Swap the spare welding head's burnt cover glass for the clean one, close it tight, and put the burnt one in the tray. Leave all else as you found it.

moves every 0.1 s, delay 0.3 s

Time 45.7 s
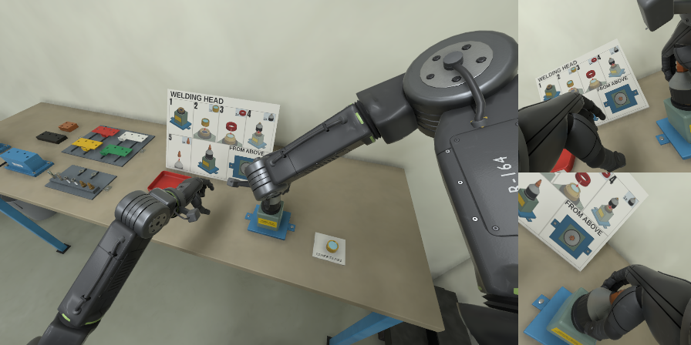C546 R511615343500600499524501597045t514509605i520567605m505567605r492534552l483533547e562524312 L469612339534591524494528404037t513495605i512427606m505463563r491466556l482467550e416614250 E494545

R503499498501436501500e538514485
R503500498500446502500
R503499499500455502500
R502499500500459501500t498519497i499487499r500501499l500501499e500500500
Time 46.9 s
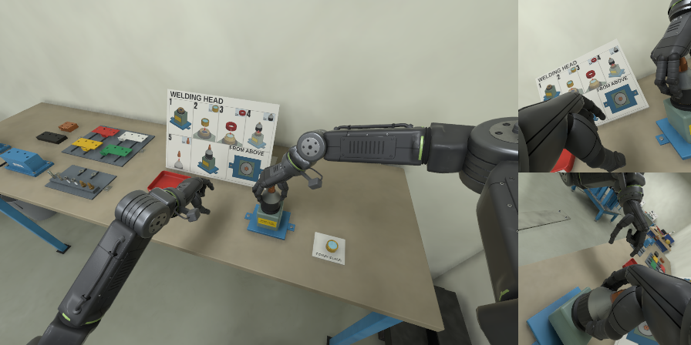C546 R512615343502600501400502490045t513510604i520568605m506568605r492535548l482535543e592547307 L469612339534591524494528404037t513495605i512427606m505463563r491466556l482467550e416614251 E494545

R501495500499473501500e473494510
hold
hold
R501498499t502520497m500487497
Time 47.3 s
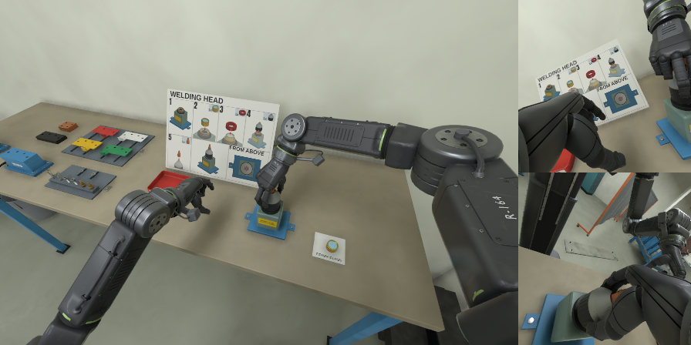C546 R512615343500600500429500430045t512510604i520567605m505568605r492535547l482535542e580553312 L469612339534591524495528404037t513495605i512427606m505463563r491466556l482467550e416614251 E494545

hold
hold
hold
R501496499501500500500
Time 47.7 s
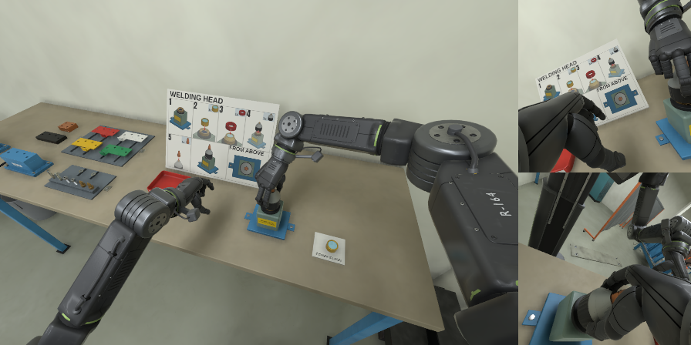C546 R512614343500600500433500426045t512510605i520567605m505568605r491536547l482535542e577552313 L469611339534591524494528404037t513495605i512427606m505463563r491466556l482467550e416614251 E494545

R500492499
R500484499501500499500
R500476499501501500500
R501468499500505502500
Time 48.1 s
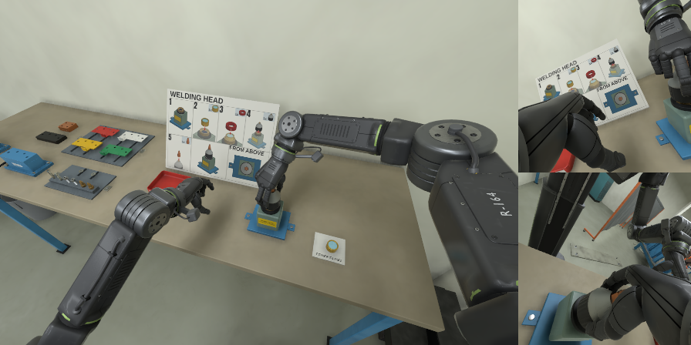C546 R512614343500600500433500426045t512510605i520567605m505568605r491536547l482535542e577552313 L469612339534591524494528404037t513495605i512427606m505463563r491466556l482467550e416614250 E494545

R502465499499510504500
R505471500497516507500t502522496e521490492
R509480501497520508500 L503498499
R517490504496522509500 L513491501496501500500e506496518
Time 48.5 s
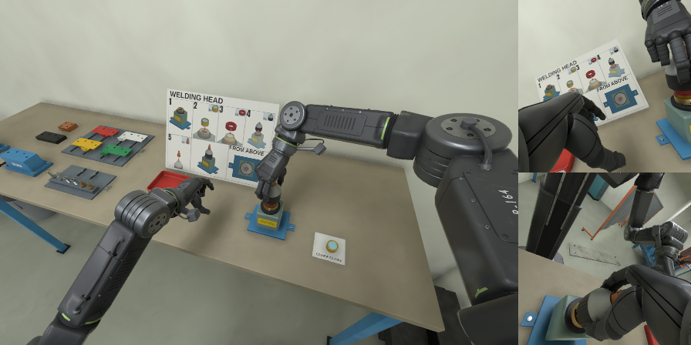C546 R512607343499600501431500428045t512509605i520566605m505567605r491536547l482535542e579549313 L469612339534591524494528404037t513495605i512427606m505463563r491466556l482467550e416614250 E494545

R524496506496522510500 L527484503491502499500e506487536
R533502510496522510500 L543481505489502499500e507478551
R541507513497522510500 L555482506489502499500e509472557
R550512515497522510500 L563485506491501499500e514469558
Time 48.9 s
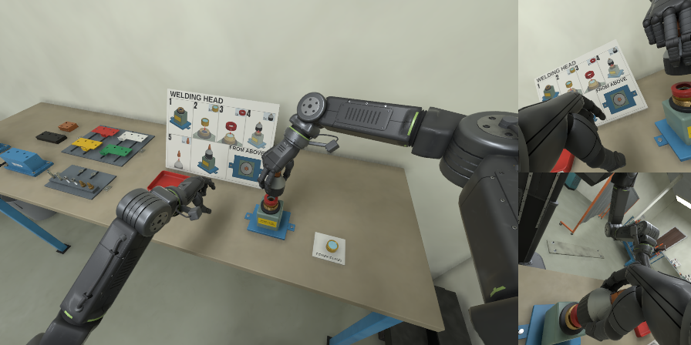C546 R515600344491600499417491445045t513509605i520566605m505567605r491536547l482535542e587546310 L471610339534591523494526404037t513495605i512427606m505463563r491466556l482467550e417614252 E494545

R556515517497521510500 L565487505492501498500e518467556
R560517518497521509500 L565490505492501498500e521464553
R559518518497521509500 L561492505492502498500e523463548
R553517516497522509500e522523476 L548499505491502498500e520467538
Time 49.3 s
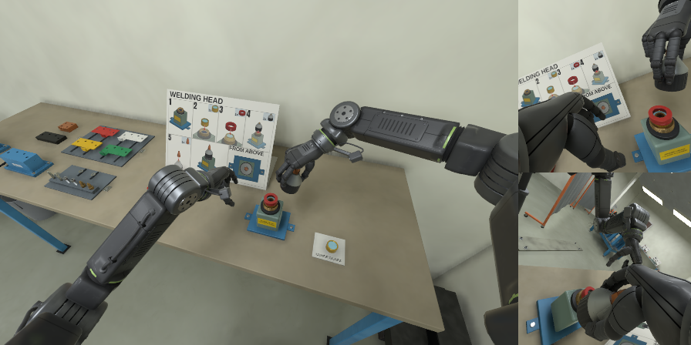C546 R527603348479598498408479467045t513509605i520566605m505567605r491536547l482535542e599550302 L488605341536593511493514401037t513495605i512427606m505463563r491466556l482467550e419607268 E494545

R544514513497522509500e520526476 L534507503491502498500e514474527
R532511508497522509500e518525477 L519515501493501498500e504482515
R521507504497521508500e515519478 L508520500e497488507
R511503501498515506500 L501516499e495494502
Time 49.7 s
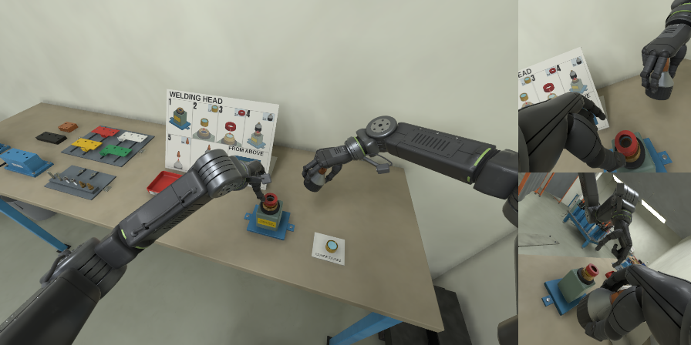C546 R545609355468595501406468491045t513509605i520566605m505567605r491536547l482535542e608556294 L507604343537593501491505401037t513495605i512427606m505463563r491466556l482467550e426596284 E494545

R505501500499509503500
hold
hold
hold
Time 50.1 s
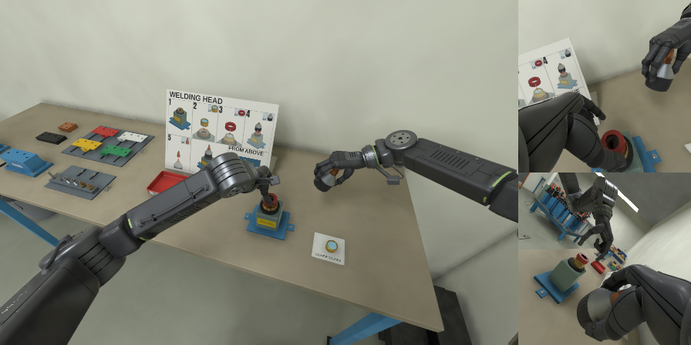C546 R552611357461592505409460512045t513509604i520566605m505567605r491536547l482535542e614562287 L511609343539592497491500400037t513495605i512427606m505463563r491466556l482467550e426591288 E494545

hold
R499498498
hold
R497498498 L498499498
R496498497 L498498497
hold
R498498498
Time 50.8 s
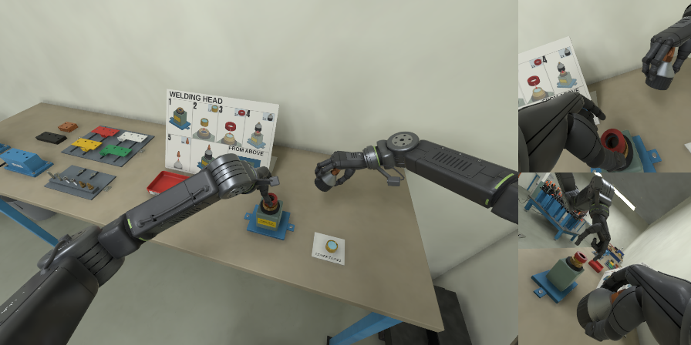C546 R553611357460592506410460514045t513509604i520566605m505567605r491536547l482535542e615563286 L511610343539592497490500400037t513495605i512427606m505463563r491466556l482467550e426591288 E494545

hold
hold
L499504501t500498500i500502500
L499509503t500496500i500503500
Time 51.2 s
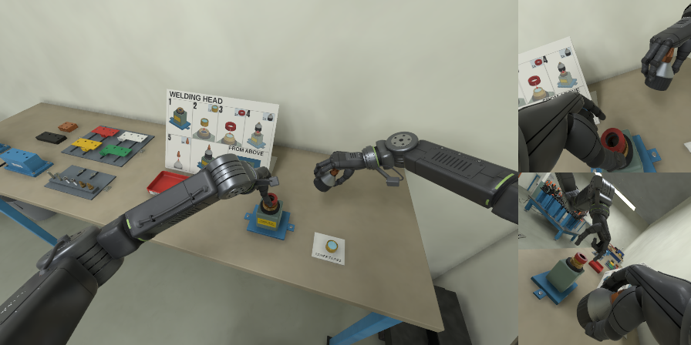C546 R552611357460592506409460514045t513509604i520566605m505567605r491536547l482535542e615563286 L510609343539592497490500400037t513495605i512427606m505463563r491466556l482467550e425591288 E494545

L499514503
L499514501t500497500i500504500
L499512499t500497500
L499509499t500497500i500504500
Lt500496500i500505500
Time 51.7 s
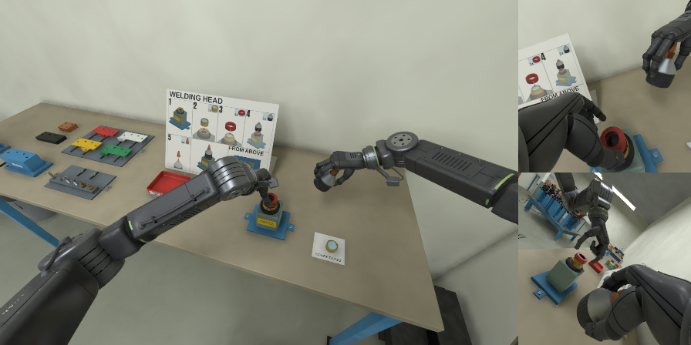C546 R552611357460592506409460514045t513509604i520566605m505567605r491536547l482535542e615563286 L510613344539592496490500400033t513492605i513429606m505463563r491466556l482467550e426591287 E494545

L499502499500500500500t500496500i500505500
Lt500496500i500505500
Lt500501500i500506500
Li500506500
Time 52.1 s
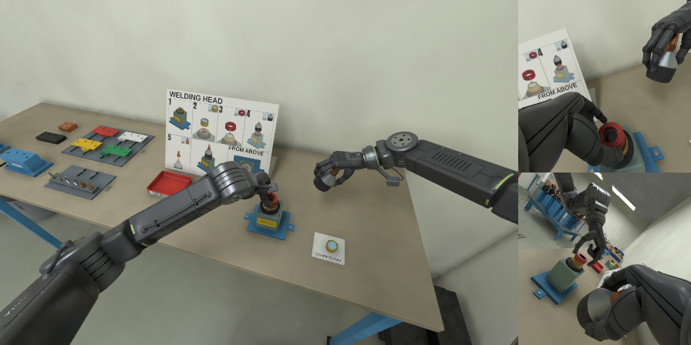C546 R552611357460592506410460514045t513509604i520566605m505567605r491536547l482535542e615563286 L510616344539592496490500400027t513488605i513435606m505463562r491466556l482467550e426593286 E494545

Li500507500
Lt500496500i501504499
Rm500489498 L499497498t500490499i501507498m500500498r500500498l501499498
L499489498i500505498m500500497
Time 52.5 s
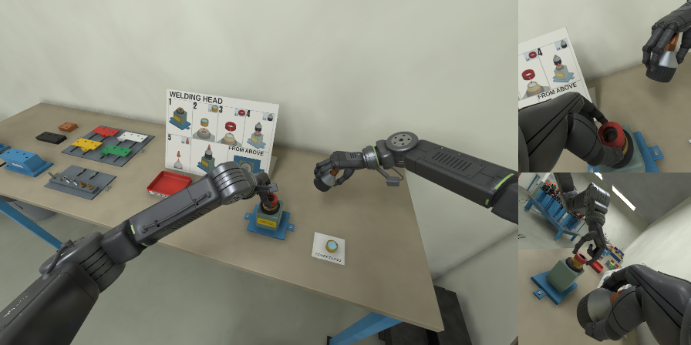C546 R552611357460592506410460514045t513509604i520566605m505567605r491536547l482535542e615563286 L510616344539592496490500400024t513489605i513440606m505463562r491466556l482467550e426593286 E494545

L498479499500499500500t500490499i500506499r500500497e497484510
L494467500500495500500i501507499m500500497l500500498e491471515
L486463501500492500500t501492499i501508498m500500497r500500498l500500498e484461517
L471480503500490500500i501509498r500500498e472464508
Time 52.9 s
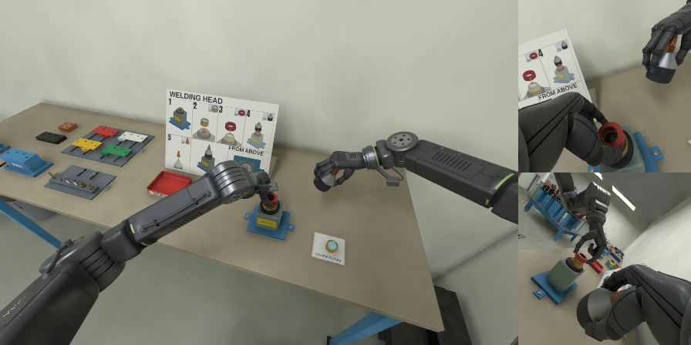C546 R552611357460592506410460514045t513509604i520566605m506567606r491536547l482535542e615563286 L510614344539592496490500400022t513487605i513441605m505463560r491466554l482467548e426593286 E494545

L457505504500490500500t501491499i501510498m500500497r500500498l500500498e465479494
L448528506500491500500r500500498e462496481
L446539506500493500500t501489499i501510498m500500498r500500498l500499498
L447545506499494500500t501489498i501511497m500500498r500499498
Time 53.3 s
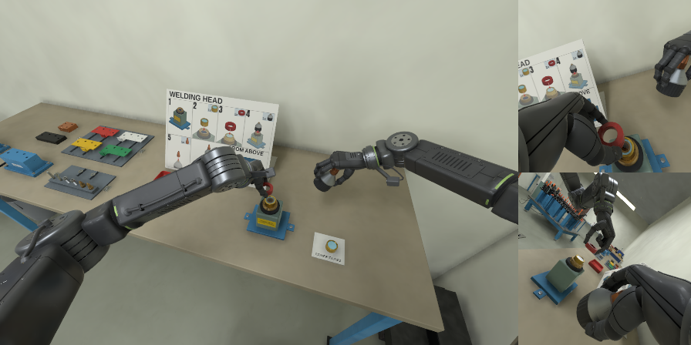C546 R552611357460592506410460514045t513509604i520566605m506567606r491536547l482535542e614563286 L505605345539592500499500400022t513487605i513441605m505463557r492466552l482467546e421583291 E494545

L449547506500494500500t501488498r500499498l500499498e475518470
L451548506500493500500t501487498i502512497m500499498
L454549505500493500500i502512497r500499498
L465548503500492500500
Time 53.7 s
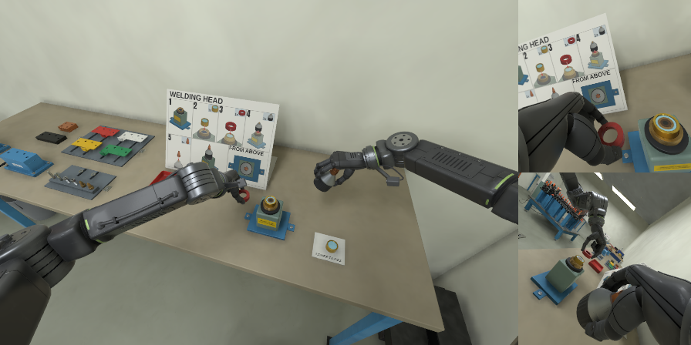C546 R552611357460592506409460514045t513509604i520566605m506567606r491536547l482535542e615563286 L489618348539592503507500400021t513487605i512442605m505463554r492466549l482466544e410583284 E494545

L476546501500492501500r500499499
L488538500
L495529499
L499517499501498500500
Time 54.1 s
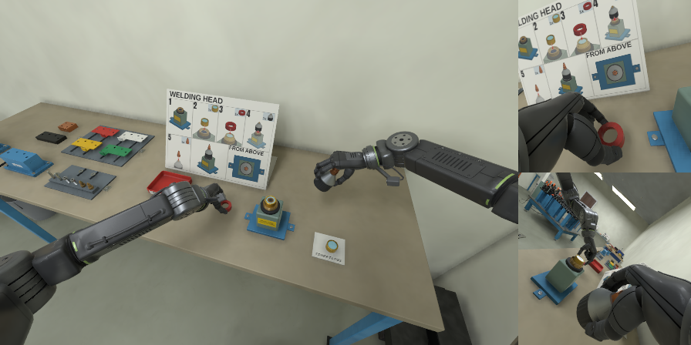C546 R552611357460592506409460514045t513509604i520566605m506567606r491536547l482535542e615563286 L475634350539592506515500401022t513487605i513442605m505462553r492465547l482465543e404588275 E494545

hold
hold
L499500499500500500500
hold
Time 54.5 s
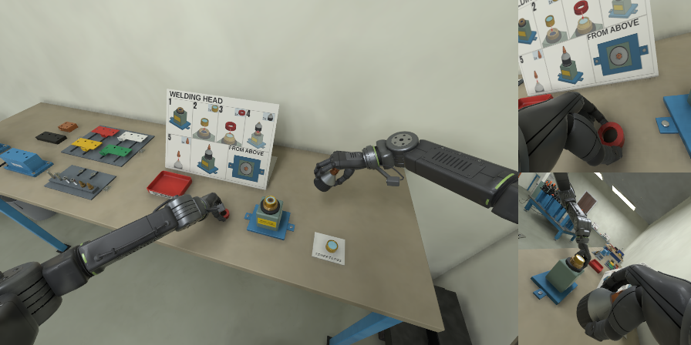C546 R552611357460592506409460514045t513509604i520566605m506567606r491536547l482535542e615563286 L473643350538592507519500402022t513487605i513442605m505462553r492465547l482465543e405593272 E494545

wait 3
L500500499t501490499i501509498r500499500
Lt500497500i500503500r500499500
Lt500501500i500499500r500501500
Lt500501500i500499500r500501500
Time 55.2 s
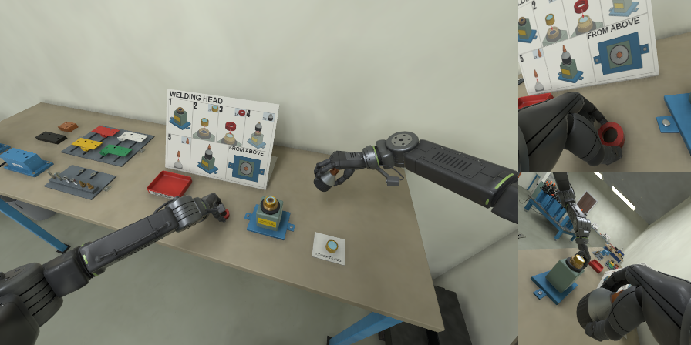C546 R552611357460592506409460514045t513509604i520566605m506567606r491536547l482535542e615563286 L473643350538592507519500402022t513487605i513442605m505462553r492465547l482465543e405594272 E494545

Rt503522497i499489498 Lt500502500i500498500
L499500499t500502500i500498500
L499499498t500505500i500493500m500500501r500500501l500500501
L499496498t500506500i500487500m500501505r500502502l500501503
L499487499t500504500i501487499m500502506r500501505
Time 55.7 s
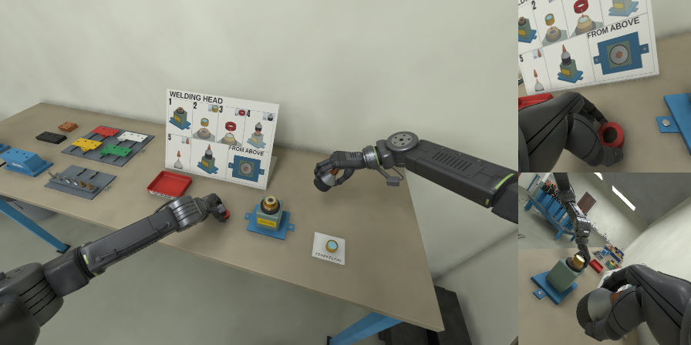C546 R552611357460592506409460514045t514509605i520566605m506567606r491536547l482535542e615563286 L473644350538592507519500402025t513489605i512439606m505462553r492465547l482465543e405594272 E494545

L501476499500501500500t500500499i500494500m500501506l501501504
Rt500523496 L512464497500505499500t500499500i500501500m500500505r500500503l501501503e497485511
L525455495500509498500t500499500r500500502l501501503e501482516
L538451493500510498500i500502500r500500502e509483522
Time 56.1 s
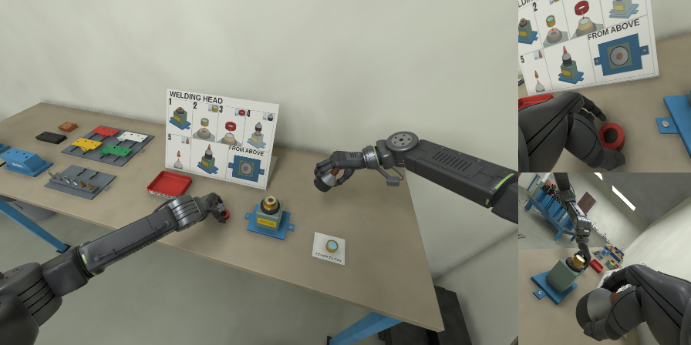C546 R552611357460592506409460514045t514508605i520566605m506566606r491536547l482535542e615563286 L473642350538592507519500402036t513494605i513427605m505464558r492466551l481466546e405593272 E494545

L546449491500509498500m500500501
L550449490500508499500r500500502l500500501
L552449490500507499500
L553450490500507499500
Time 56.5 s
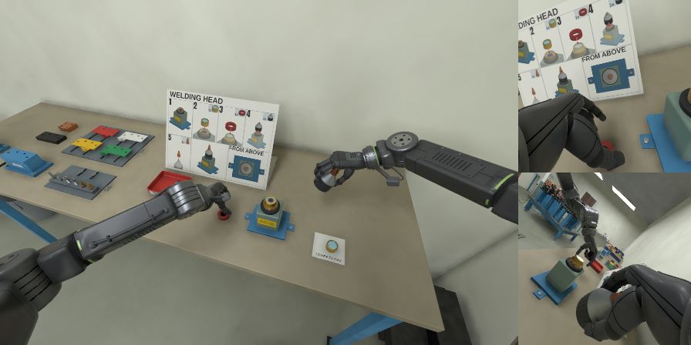C546 R552611357460592506409460514045t513508605i520566605m506566606r491536547l482535542e615563286 L481628349540592504511500401034t513493605i513429605m505464562r492466554l482467549e405589276 E494545

L552454490500508499500
L546470490500510498500e528489522
L536488492500512498500
L522507495500510498500
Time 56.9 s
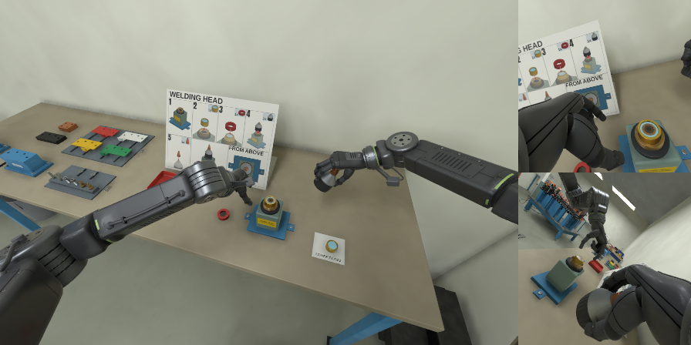C546 R552611357460592506409460514045t513508605i520566605m506566606r491536547l482535542e615563286 L498612346541591501503500400034t513493605i513429605m505464562r492466555l482467550e413585285 E494545

L510517497
L502516498
L499510498
hold
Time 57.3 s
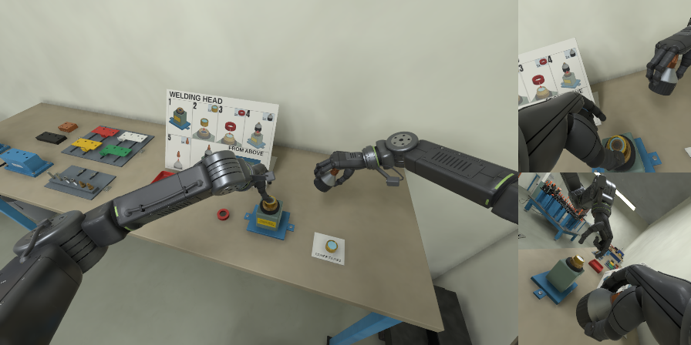C546 R552611357460592506410460514045t513508605i520566605m506566606r491536547l482535542e614563286 L510608344542591496492500400034t513493605i513429605m505464562r492466555l482467550e420583290 E494545

hold
hold
hold
L500504500t500496500i500505500
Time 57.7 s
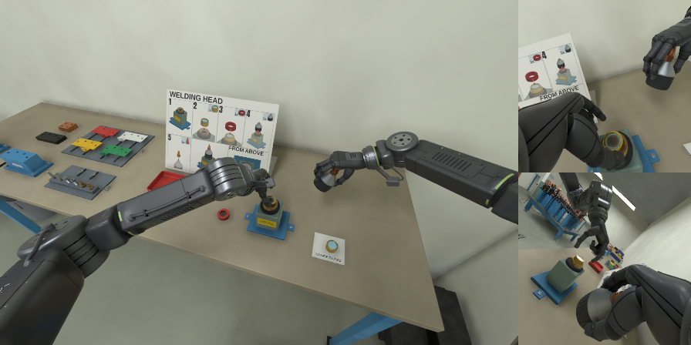C546 R552611357460592506410460514045t513508605i520566605m506566606r491536547l482535542e615563286 L510612343543590496490500400034t513493605i513429605m505464562r492466555l482467550e421585289 E494545

L500508501
L500513500t500496500i500505500
L499514499t500496500i500505500
L499512499t500496500i500505500
L499508499t500496500i500505500
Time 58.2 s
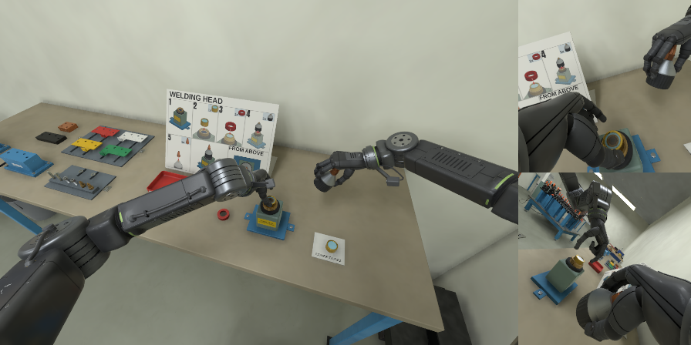C546 R552611357460592506410460514045t513508605i520566605m506566606r491536547l482535542e615563286 L510613344542590496491500400029t513490605i513433605m505464562r492466555l482467550e421585289 E494545

L499504499t500496500i500505500
Lt500496500i500506500
Lt500495500i500506500
Lt499500500i500506500
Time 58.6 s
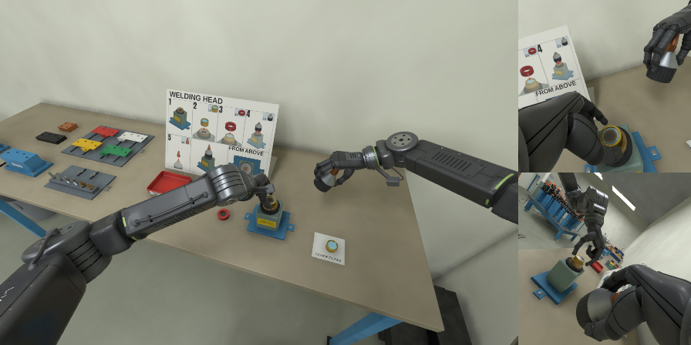C546 R552611357460592506410460514045t513508605i520566605m506566606r491536547l482535542e615563286 L510617344542590496491500400022t513486605i513438605m505464562r492466555l482467550e422587288 E494545

Lt500498499i500503499
Lt500493499i501507498m500500499r500500499l500500499
Lt501487498i502510497m500500497r500500497l500500498
L499498499t501486497i502511497l501500498
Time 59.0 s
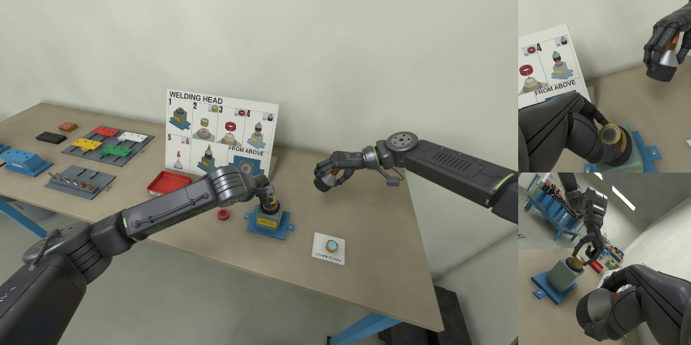C546 R552611357460592506410460514045t513508605i520566605m506566606r491536547l482535542e615563286 L510618344543590496491500400018t513484605i512443606m505464562r492466555l482467550e422588288 E494545

L499490499t501486497i502512497m500500497l501500498
L498481499m500500497r500500498l501499498
L491477502500495500500r500500498l500500498
Rt500523496 L481480506500490500500i501513496m500500497r500500498l500500498
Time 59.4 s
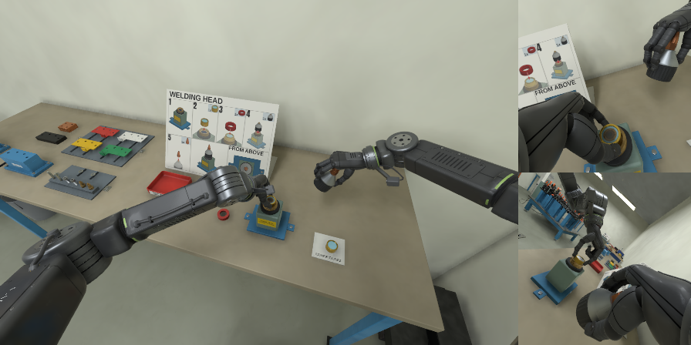C546 R552611357460592506410460514045t513508605i520566605m506566606r491536547l482535542e615563286 L510618344543590496491500400016t513483605i513444605m505464560r492466553l482467548e422588288 E494545

L465490512500487500500e482493495
L450499518501487500500m500500497r500500498l500500498e473494489
L439508522500489500500e468495484
L435512524500490500500e468496482
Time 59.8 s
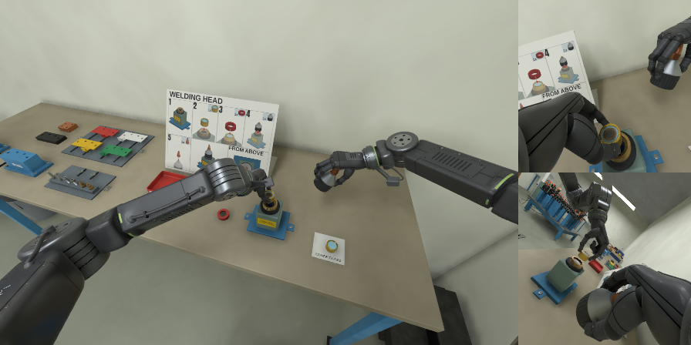C546 R552611357460592506410460514045t513508605i520566605m506566606r491536547l482535542e615563286 L508612345543590497495500400016t513482604i513444606m505464557r492467551l482467546e420585289 E494545

L435513524500490500500m500499499r500499499l500499499e471496482
L436514524500489500500
L436514524500488500500
L435514524500487500500r499499499l500499499
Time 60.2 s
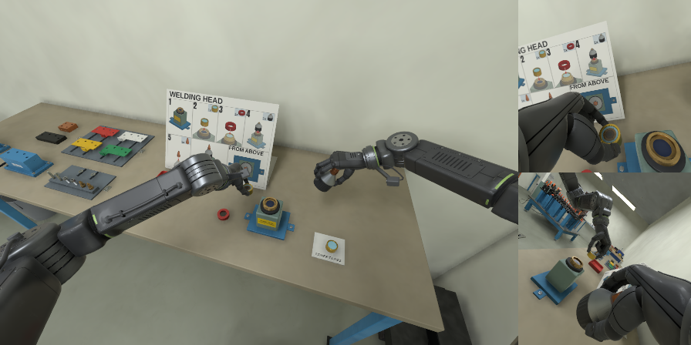C546 R552611357460592506410460514045t512508605i520566605m506566606r491536547l482535542e615563286 L491613352543590503508500400016t513482604i512444605m505464554r492467549l482467544e411584284 E494545

L435514524501487501500
L435514523501487501500
L436514523501488501500e489495492
L436514524500489500500r500499499
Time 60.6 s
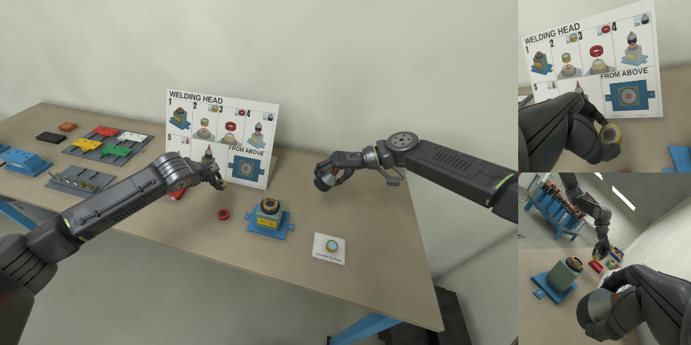C546 R552611357460592506410460514045t512508605i520566605m506566606r491536547l482535542e615563286 L471617360542590508521499402016t513482604i512444605m506463553r492466548l482466543e403583279 E494545

L436514524500490500500
L436515524500490500500
L440515522501489500500
L445516520501488501500
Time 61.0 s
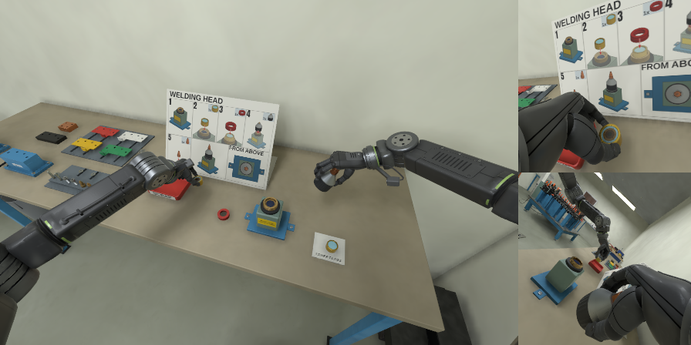C546 R552611357460592506409460514045t512508605i520566605m506566606r491536547l482535542e615563286 L450622369540590514534500406016t513482604i512444605m506463553r491465547l482465543e399582275 E494545

Rt502523496 L461519513501488501500
L476521507500490501500
L490516502500493500500
hold
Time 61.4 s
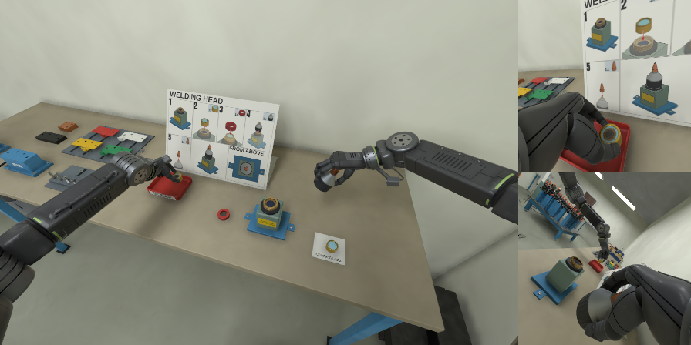C546 R552611357460592506409460514045t512508605i520566605m506566606r491536547l482535542e615563286 L430628376539590519544499410016t513482604i512444605m506463553r491464547l482465543e399581275 E494545

hold
L501500499
hold
hold
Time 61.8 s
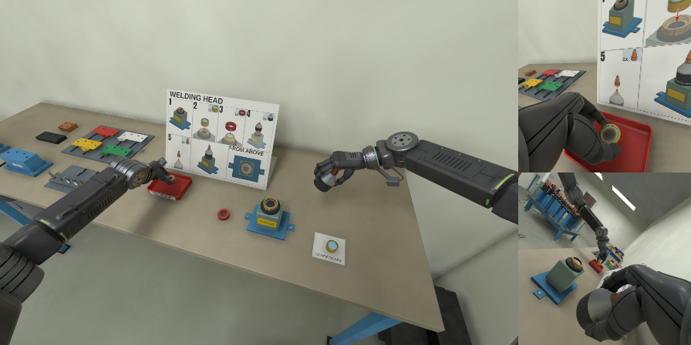C546 R552611357460592506409460514045t513508605i520566605m506566606r491536547l482535542e615563286 L423633379537590522552499415016t513482604i512444605m506463553r491464547l482465543e401583276 E494545

hold
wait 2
L500499499
hold
Rt503523496
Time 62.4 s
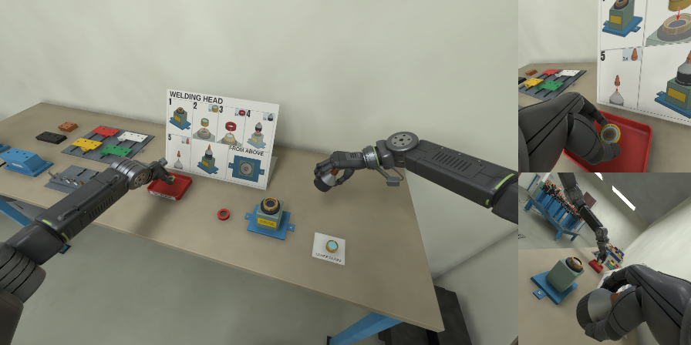C546 R552611357460592506409460514045t513508605i520566605m506566606r491536547l482535542e615563286 L424633379537590522553500415016t513482604i512444605m506463553r491464547l482465543e401583276 E494545

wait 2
L500508499
L500516499
L500522499
L500521498
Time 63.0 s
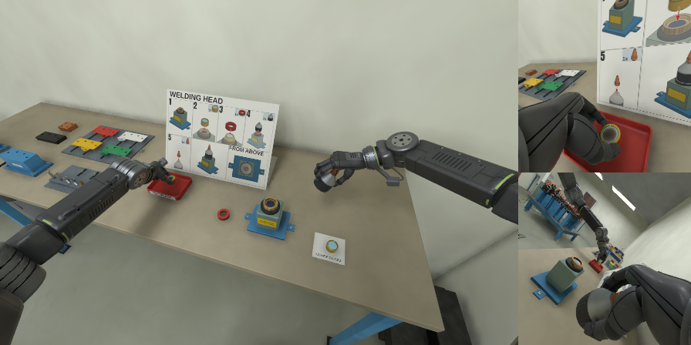C546 R552611357460592506409460514045t514509605i520566605m506566606r491536547l482535542e615563286 L424633379537590522553500415016t513482604i512444605m506463553r491464547l482465543e401583276 E494545

L500514498
Rt500523496 L500507498e503500503
hold
hold
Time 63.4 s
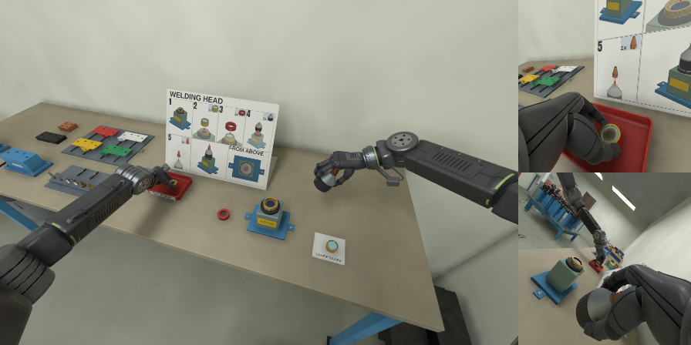C546 R552611357460592506409460514045t514509605i520566605m506566606r491536547l482535542e615563286 L424640379537590522553499415016t513482604i512444605m506463553r491464547l482465543e403586276 E494545

hold
hold
L500500499t501494499i501506499
Lt500499500i500501500
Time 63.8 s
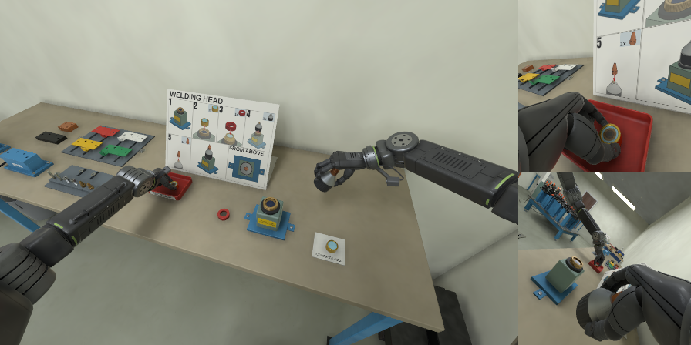C546 R552611357460592506409460514045t513509605i520566605m506566606r491536547l482535542e615563286 L424641379537590522553500415016t513482604i512444605m506463553r491464547l482465543e403586276 E494545

Lt500501500i500499500
Lt500501500i500498500
Lt500502500i500498500
Lt500503500i500497500
Lt500508500i500490500m500501503r500500502l500500502
L499496498i500490500m500500505r500501503l500501503
L499486498t500504500m500500505r500502506l500502505
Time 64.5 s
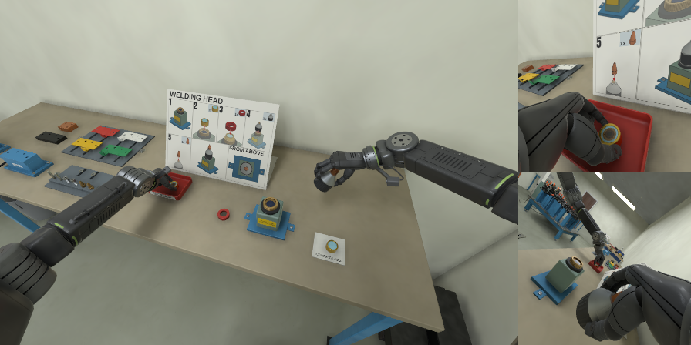C546 R552611357460592506409460514045t513509605i520566605m506566606r491536547l482535542e615563286 L424641379537590522553500415020t513485604i512441606m506463553r491464547l482465543e404586277 E494545

L502477497500501500500m500500505l500501503
L515471493501506500500m500500504r500500503l500500503
L530471486500511500500m500500503r500500502
L546474479500513500500m500500502r500500502
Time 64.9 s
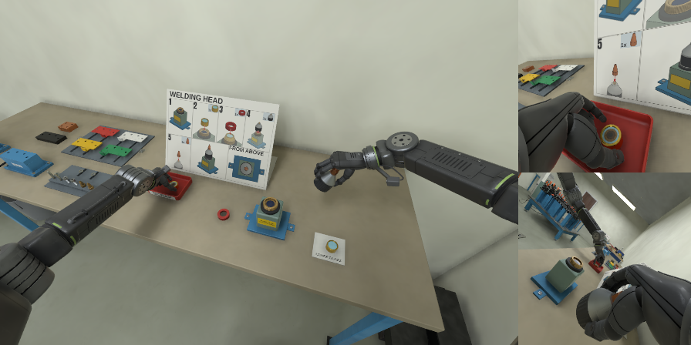C546 R552611357460592506409460514045t513509605i520566605m506566606r491536547l482535542e615563286 L424640379537590522553500415032t513491605i512431606m505463558r492466551l482467546e403585276 E494545

L556477474500512500500l501500501
L562480471500510500500e499500499
L564481470500509500500r500500501
L565482471500509500500l500500501
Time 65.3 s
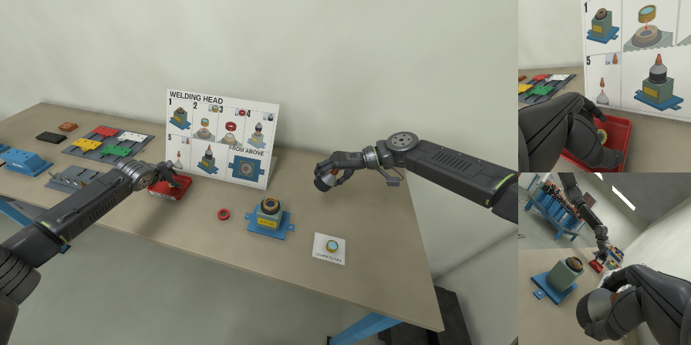C546 R552611357460592506409460514045t513509605i520566605m506566606r491536547l482535542e615563286 L434631375538591519544500410031t513491604i512431606m505463562r492466554l481467548e400583275 E494545

L565482470499510500500
L564482470499511499500
L564482470499512499500
L564482471500512499500e518502515
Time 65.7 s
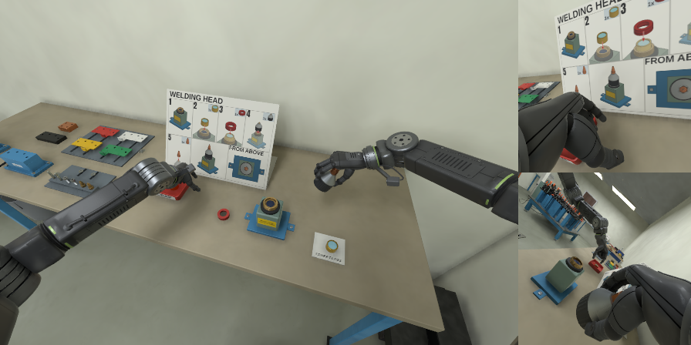C546 R552611357460592506409460514045t513509605i520566605m506566606r491536547l482535542e615563286 L454625366539591515534501406031t513491605i512431606m505463562r492466555l482467549e400583275 E494545

L564482471500512500500e521501517
L563482471500512500500e524501519
L563482471500512500500e527501520
L563482471500512500500
